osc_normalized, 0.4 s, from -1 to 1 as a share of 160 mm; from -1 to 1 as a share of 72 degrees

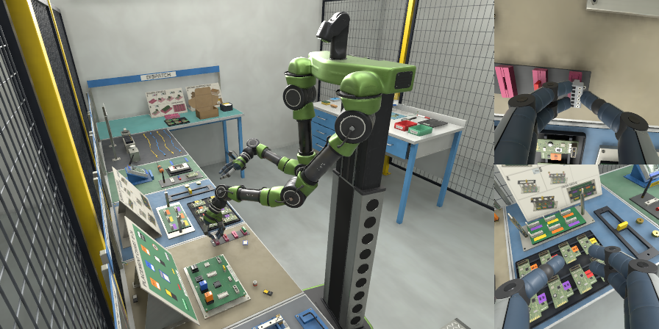R 439 -430 1073, 80 -18 -57, -23 -97 0, 30, tips 0 -24 145, 12 23 146, -12 23 146. L 554 -132 906, 0 -2 -100, 99 17 -1, 8, tips 0 13 144, 12 -12 147, -12 -12 147. Base. Camera 701 1094 1866, -23 -87 -43, -96 28 -5

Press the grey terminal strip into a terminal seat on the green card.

[0.000, 0.000, 0.000, 0.000, 0.000, 0.000, 0.52, 0.000, 0.000, 0.000, 0.000, 0.000, 0.000, 0.000, 0.000, 0.000, 0.063, 0.545, 0.114, -0.004, 0.010, -0.007, 1.00, 0.000, 0.000, 0.000, 0.000, 0.000, 0.000, 0.000, 0.000, 0.000, 0.000, 0.000, 0.000]
